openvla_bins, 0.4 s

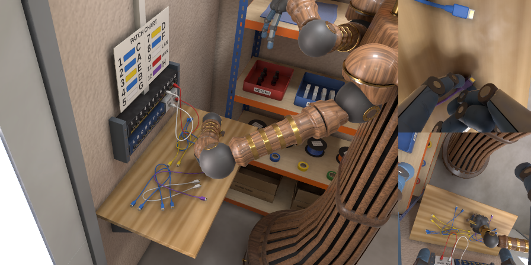R 349 -378 1455, 8 87 49, -71 40 -58, 195, tips 0 -110 179, 109 0 179, 0 109 179, -109 0 179. L 42 170 1674, -3 75 66, 97 -13 19, 0, tips 0 -21 148, 14 0 182, 0 24 105, -14 0 182. Base. Camera 1254, 5 -75 -66

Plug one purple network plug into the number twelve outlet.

128 128 128 128 128 128 255 128 128 128 128 128 128 128 128 128 128 128 128 129 119 121 128 127 127 0 128 128 127 131 127 129 128 128 128 129 127 127 128 128 128
